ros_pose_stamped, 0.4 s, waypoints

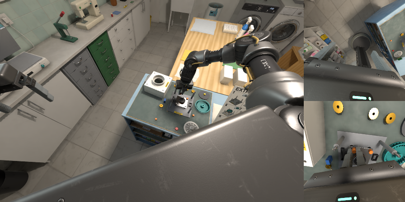R 500 -396 76, 0 -1 -100, -34 -94 1, 13. L 411 280 452, 0 0 -100, 0 -100 0, 110. Base. Head -20 58. Camera 115 -23 743, 50 -18 -85, -34 -94 0
right_pose: {position: {x: 0.5003, y: -0.3965, z: 0.0758}, orientation: {x: 0.985, y: -0.175, z: -0.001, w: 0.003}}
right_gripper: {position: 0.0126}
left_pose: {position: {x: 0.4105, y: 0.2803, z: 0.4525}, orientation: {x: 1.000, y: 0.000, z: 0.000, w: 0.000}}
left_gripper: {position: 0.1100}
base: {forward: 0.0000, left: 0.0000, turn_left: 0.000}
head: {pan: -0.347, tilt: 1.012}

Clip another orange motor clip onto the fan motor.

right_pose: {position: {x: 0.4981, y: -0.3823, z: 0.0703}, orientation: {x: 0.985, y: -0.175, z: 0.000, w: 0.002}}
right_gripper: {position: 0.0000}
left_pose: {position: {x: 0.4106, y: 0.2800, z: 0.4526}, orientation: {x: 1.000, y: 0.000, z: 0.000, w: 0.000}}
base: {forward: 0.0000, left: 0.0000, turn_left: -0.001}
head: {pan: -0.345, tilt: 1.012}
